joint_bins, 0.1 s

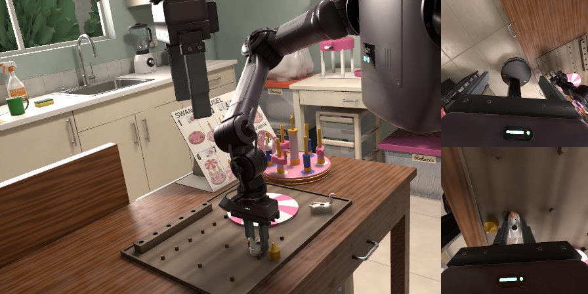R joints 67 51 -110 106 -56 -24 94, 351 -215 29, 0 0 -100, 73 -68 0, 27. L joints 149 30 -126 106 -77 46 167, 444 160 478, 0 0 -100, 21 -98 0, 110. Torso joints 806. Base. Camera 423 702 586, -1 -95 -31, -99 6 -13

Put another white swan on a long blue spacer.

129 129 129 130 126 128 129 1 128 128 128 128 128 128 128 255 128 128 128 128
